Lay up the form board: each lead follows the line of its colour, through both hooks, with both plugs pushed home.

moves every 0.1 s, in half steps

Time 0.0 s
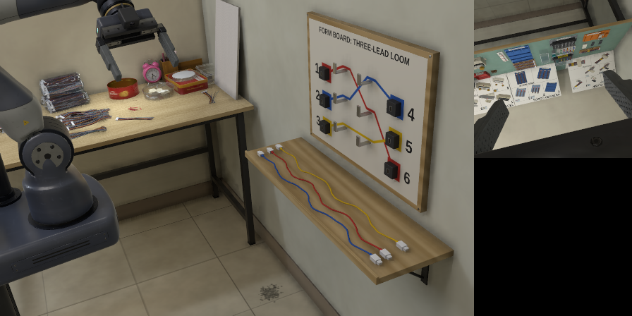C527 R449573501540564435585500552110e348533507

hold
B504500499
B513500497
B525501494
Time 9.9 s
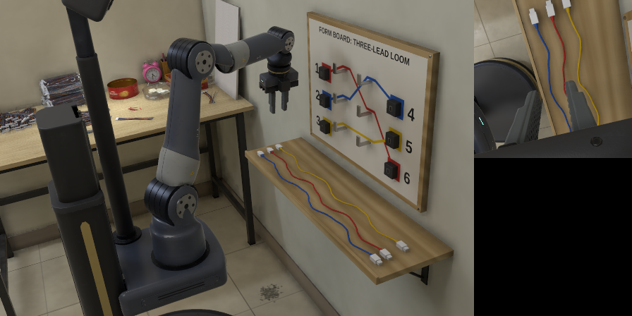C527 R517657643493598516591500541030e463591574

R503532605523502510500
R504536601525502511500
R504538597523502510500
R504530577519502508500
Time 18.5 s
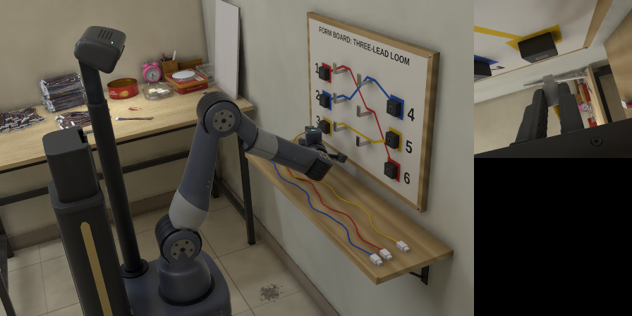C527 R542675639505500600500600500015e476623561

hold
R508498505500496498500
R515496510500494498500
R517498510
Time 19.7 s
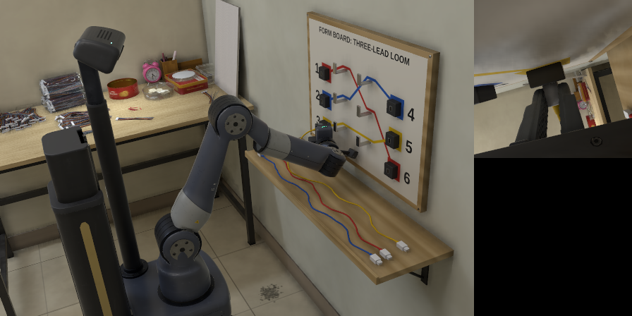C527 R549675642500500600501600500015e483627563

hold
hold
R508498503
R500498500
R498498500
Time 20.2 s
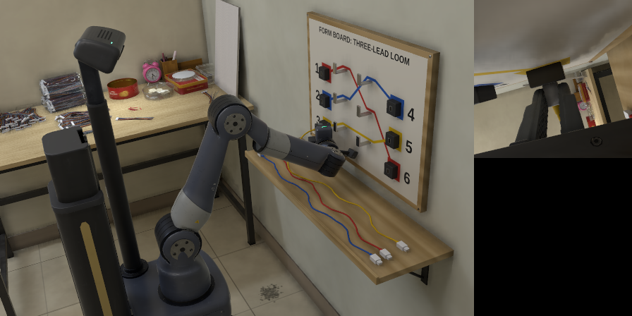C527 R549675642501500600501600500015e483627563

R498498500500502500515
hold
R498498498
hold
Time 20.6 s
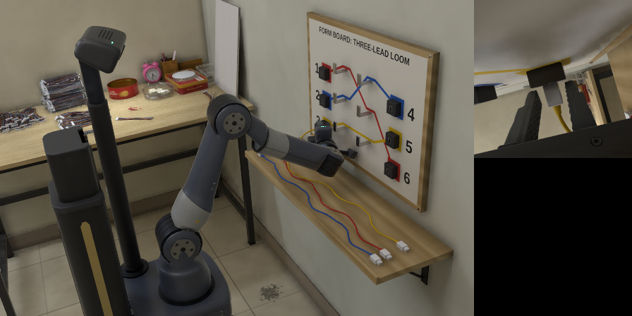C527 R549674642502500600501600500030e482627563

R499498494
R495498475
R493500451498502502500
R497500431489508505500
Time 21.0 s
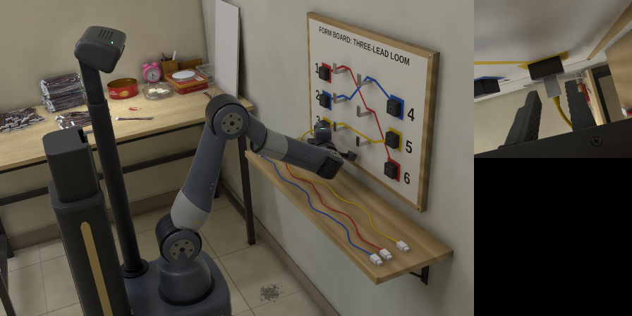C527 R548675637503500600500600500030e481625560

R504500420479512508500
R508502418473516511500
R512504421469518511500
R516502425469518511500
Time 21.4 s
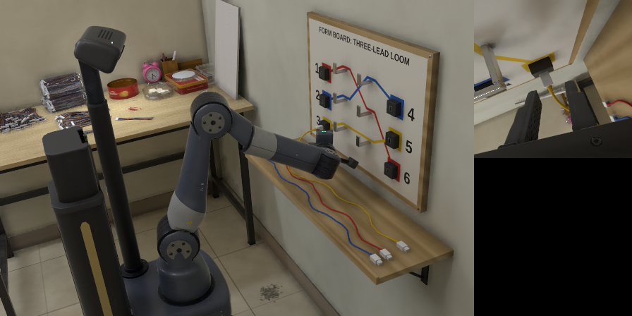C527 R550675620513520597492598481030e471621553

R518502425471518511500
R520504426471520511500
R522504426471520511500
R524504426471520511500
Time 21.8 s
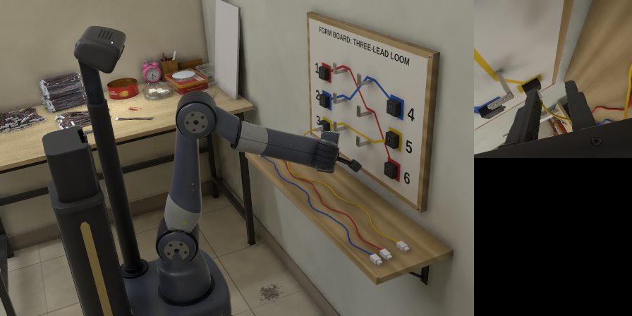C527 R553676606523539589481592465030e463618550

R524504426471520511500
R523506430471520511500
R526506428471522511500
R525506430471522509500
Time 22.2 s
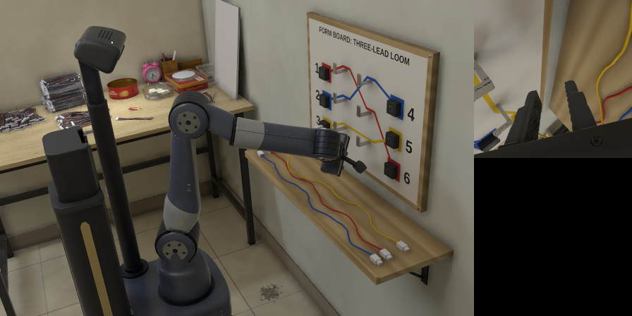C527 R559678588532562572465578448030e460617549

R525506430471522509500
R525506432471520509500
R525508430471520509500
R525510432471522509500
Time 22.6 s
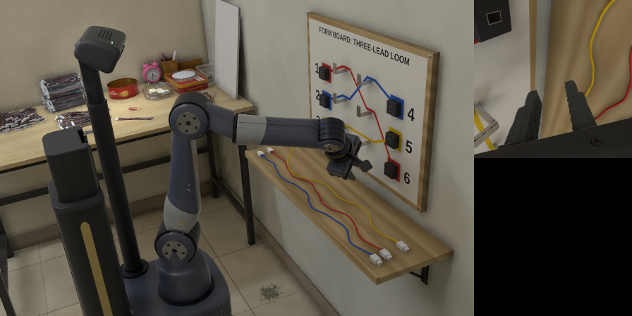C527 R565679572537578551451563440030e461618548

R525510432471522509500
R523512434471522509500
R523514434471522509500
R523514434471522509500
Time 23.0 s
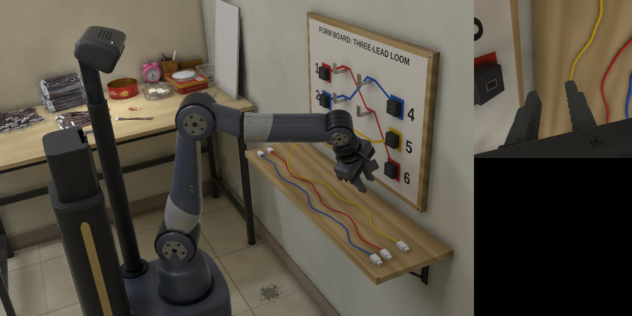C527 R570682558537589527436546438030e465619548

R523516436471522509500
R523518438471522509500
R522520440471522509500
R522522442469522509500
